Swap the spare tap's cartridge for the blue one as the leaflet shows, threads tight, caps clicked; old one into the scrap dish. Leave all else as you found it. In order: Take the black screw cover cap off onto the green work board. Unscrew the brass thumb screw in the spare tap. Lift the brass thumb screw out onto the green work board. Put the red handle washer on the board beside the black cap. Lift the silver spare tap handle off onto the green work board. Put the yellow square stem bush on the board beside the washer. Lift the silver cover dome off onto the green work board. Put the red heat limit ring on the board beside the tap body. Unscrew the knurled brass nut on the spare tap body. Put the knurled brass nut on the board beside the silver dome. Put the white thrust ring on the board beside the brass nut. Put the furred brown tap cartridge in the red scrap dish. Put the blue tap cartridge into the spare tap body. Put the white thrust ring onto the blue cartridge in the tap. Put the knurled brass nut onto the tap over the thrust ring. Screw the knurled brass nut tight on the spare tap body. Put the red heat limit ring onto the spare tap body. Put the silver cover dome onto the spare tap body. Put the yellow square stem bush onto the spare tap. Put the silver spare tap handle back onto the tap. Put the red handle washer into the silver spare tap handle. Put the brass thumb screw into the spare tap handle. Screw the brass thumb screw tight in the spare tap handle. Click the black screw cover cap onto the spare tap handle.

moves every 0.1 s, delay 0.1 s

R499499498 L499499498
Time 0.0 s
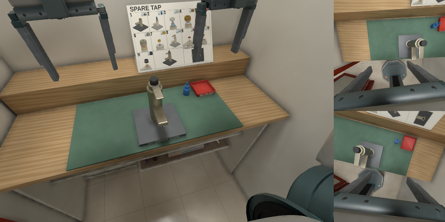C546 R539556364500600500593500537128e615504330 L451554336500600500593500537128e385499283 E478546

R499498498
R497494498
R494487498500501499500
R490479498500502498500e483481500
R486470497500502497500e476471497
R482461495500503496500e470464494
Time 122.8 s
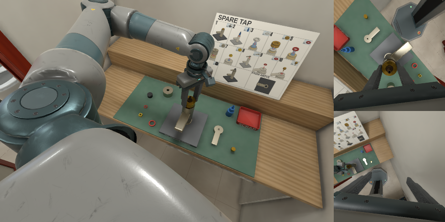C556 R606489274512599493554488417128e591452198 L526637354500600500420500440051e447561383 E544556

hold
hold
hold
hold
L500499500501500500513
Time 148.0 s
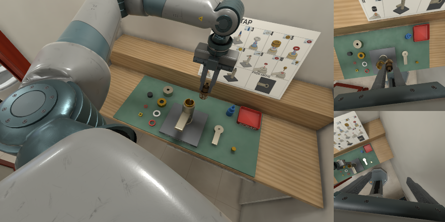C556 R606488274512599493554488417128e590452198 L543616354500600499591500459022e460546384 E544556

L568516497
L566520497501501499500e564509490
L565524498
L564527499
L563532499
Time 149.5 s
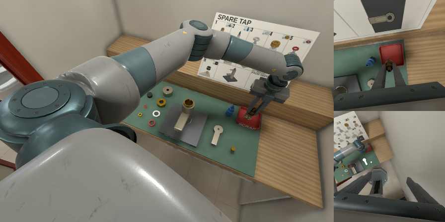C556 R606489273512599493554488417128e590452198 L603656353499600500590500457022e521570364 E544556

hold
hold
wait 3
L498499500
L497498500
hold
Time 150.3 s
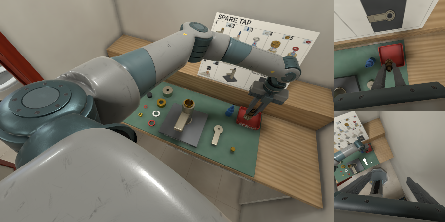C556 R606489273512599493554488417128e590452198 L603658353500600500590500457022e521571363 E544556

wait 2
L499499500
hold
L499500500
L502505502
L504511504
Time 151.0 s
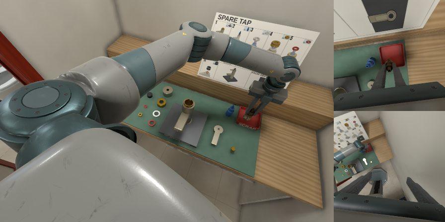C556 R606489273512599493554488417128e590452198 L603657354500600500590500457022e520571364 E544556

L504517504
L503519503
L501517501
L500513500
hold
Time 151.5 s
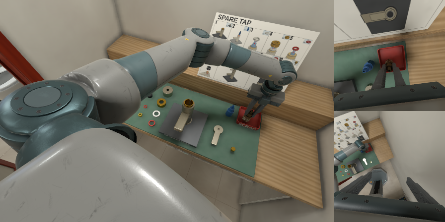C556 R606489273512599493554488417128e590452198 L605664355499600500590500457022e522575361 E544556

L499502500
hold
hold
hold
L499500500500500500517
hold
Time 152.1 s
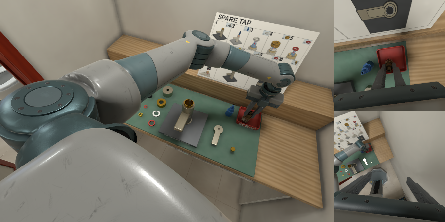C556 R606489273512599493554488417128e590452198 L605666355500600500590500457022e523576361 E544556

hold
hold
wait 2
L499488499
L498477500
L495462501
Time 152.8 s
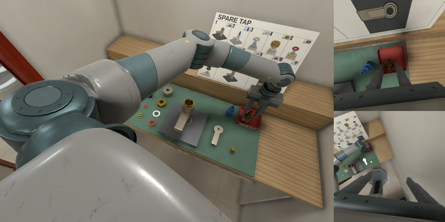C556 R606489273512599493554488417128e590452198 L605665355500600500590500457039e523575361 E544556

L489455504
L473461511
L458474520500499500500
L451493523
L455506521
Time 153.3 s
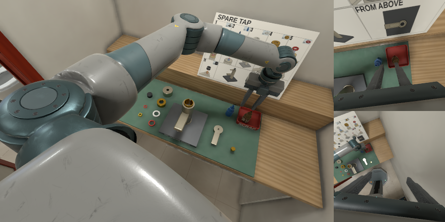C556 R606489273512599494554488417128e590452198 L596651360500600501591500458039e514567368 E544556

L468515514
L481516508
L491511503
hold
hold
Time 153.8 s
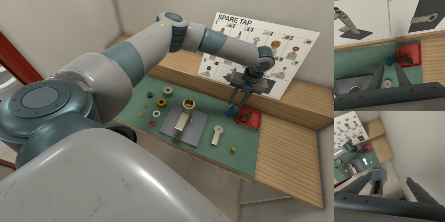C556 R606489273512599493554488417128e590452198 L586656365500600500591500458039e503569374 E544556

hold
hold
L499507499
L500515499
L500523499
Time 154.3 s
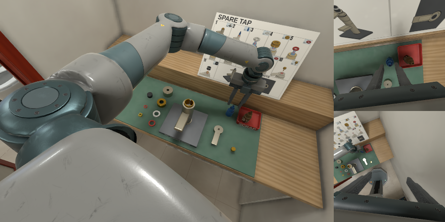C556 R606489273512599493554488417128e590452198 L585657365500600500591500458039e503569374 E544556

L500525499
L500522500
L499517499
hold
L499503499
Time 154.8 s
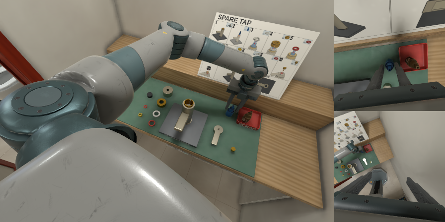C556 R606489273512599493554488417128e590452198 L585666365500600500591500458039e504574372 E544556

hold
L499500499500499500475
hold
hold
hold
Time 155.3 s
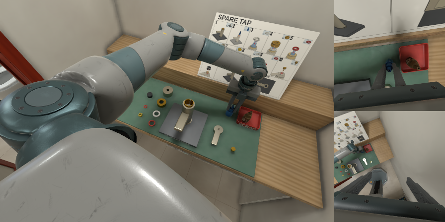C556 R606489273512599493554488417128e590452198 L585667365500600500591500459022e504575372 E544556

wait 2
L499489499
L498477499
L491459498
L482446496
L470441494
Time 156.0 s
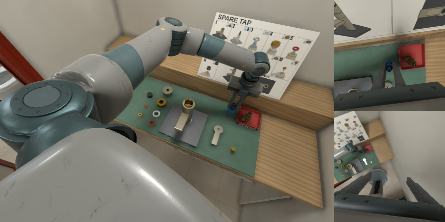C556 R606489273512599493554488417128e590452198 L584659365500600500591500459022e502572373 E544556

L461441492e466466517
L453446490e458467517
L448450489
L444455489499501501500
L442457488
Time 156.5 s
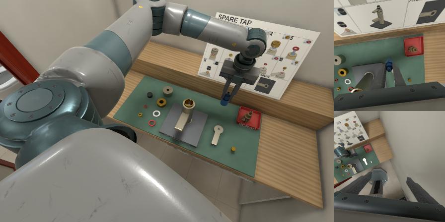C556 R606488273512599493554488417128e590452198 L567636362501600501591500459022e487558381 E544556

L439461488
L437465487
L435470487
L435476487
L440488487
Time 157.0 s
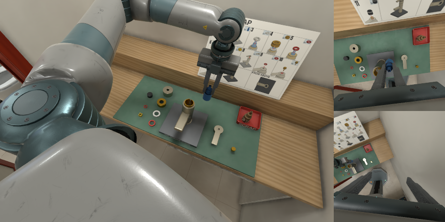C556 R606488273512599493554488417128e590452198 L542621357501600501591499458022e464550384 E544556

L449499489e454499497
L466509492e471503497
L482514495e487505498
L494512497
hold
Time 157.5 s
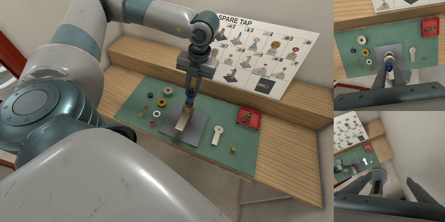C556 R606489273512599493554488417128e591452198 L526623354500600500591500458022e447550383 E544556

hold
hold
hold
hold
hold
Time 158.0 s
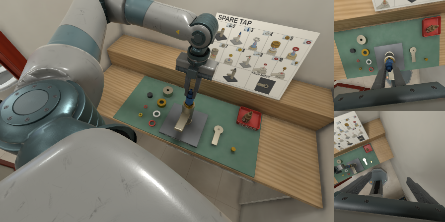C556 R606489273512599493554488417128e591452198 L526624354500600500591500458022e446550383 E544556

L501499498
hold
hold
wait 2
L500504498
L500509498500501500500
